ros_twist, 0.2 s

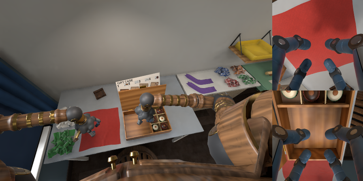R 378 -127 207, 0 0 -100, -70 72 0, 50, tips 0 -35 179, 35 0 179, 0 34 179, -35 0 179. L 384 272 178, 0 0 -100, -37 93 0, 48, tips 0 34 178, 33 0 178, 0 -34 178, -33 0 178. Base. Camera 106 -13 1009, 55 -11 -83, -19 -98 0

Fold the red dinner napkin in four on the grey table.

right_twist: {linear: {x: -0.040, y: 0.144, z: -0.019}, angular: {x: -0.02, y: 0.01, z: 0.00}}
right_gripper: {position: 0.050}
right_thumb: {thumb_x: 0.000, thumb_y: 0.000, thumb_z: 0.000}
right_index: {index_x: 0.000, index_y: 0.000, index_z: 0.000}
right_middle: {middle_x: 0.000, middle_y: 0.000, middle_z: 0.000}
right_ring: {ring_x: 0.000, ring_y: 0.000, ring_z: 0.000}
left_twist: {linear: {x: -0.042, y: 0.061, z: -0.027}, angular: {x: 0.00, y: -0.01, z: -0.60}}
left_gripper: {position: 0.050}
left_thumb: {thumb_x: 0.000, thumb_y: 0.000, thumb_z: 0.000}
left_index: {index_x: 0.000, index_y: 0.000, index_z: 0.000}
left_middle: {middle_x: 0.000, middle_y: 0.000, middle_z: 0.000}
left_ring: {ring_x: 0.000, ring_y: 0.000, ring_z: 0.000}
cmd_vel: {linear: {x: 0.000, y: 0.000}, angular: {z: 0.00}}
